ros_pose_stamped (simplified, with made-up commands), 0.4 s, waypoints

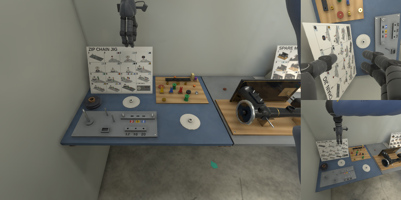R 859 23 353, 0 0 -100, -96 28 0, 58, tips 0 -44 177, 15 36 178, -15 36 178. Base. Head -5 43. Camera 139 -10 596, 73 -7 -68, -9 -100 0
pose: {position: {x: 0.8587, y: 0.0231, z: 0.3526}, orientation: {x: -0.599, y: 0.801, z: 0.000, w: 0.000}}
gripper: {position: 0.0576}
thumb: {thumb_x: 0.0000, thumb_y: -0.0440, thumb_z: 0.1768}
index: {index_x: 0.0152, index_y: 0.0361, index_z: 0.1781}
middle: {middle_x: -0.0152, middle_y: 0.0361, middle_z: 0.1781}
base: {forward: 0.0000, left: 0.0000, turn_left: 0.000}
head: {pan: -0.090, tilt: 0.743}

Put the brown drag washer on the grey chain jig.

pose: {position: {x: 0.8701, y: -0.0336, z: 0.3550}, orientation: {x: -0.714, y: 0.700, z: 0.000, w: -0.002}}
gripper: {position: 0.0458}
thumb: {thumb_x: 0.0000, thumb_y: -0.0351, thumb_z: 0.1756}
index: {index_x: 0.0152, index_y: 0.0308, index_z: 0.1771}
middle: {middle_x: -0.0152, middle_y: 0.0308, middle_z: 0.1771}
base: {forward: -0.0001, left: 0.0001, turn_left: 0.000}
head: {pan: -0.090, tilt: 0.746}
